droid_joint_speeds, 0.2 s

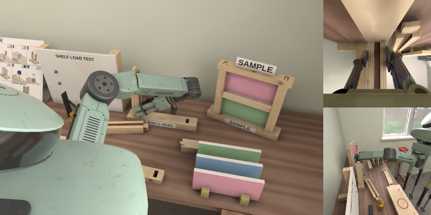R joints -6 115 121 78 94 115 41, 795 -60 67, 13 85 -51, -99 14 -1, 43. Torso joints 601. Base. Camera -25 -234 708, 79 8 -61, 9 -100 -2

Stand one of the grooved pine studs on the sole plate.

[-0.02, 0.07, -0.03, 0.01, -0.03, 0.03, 0.04, 0.72, 0.000, 0.000, 0.000, 0.00]
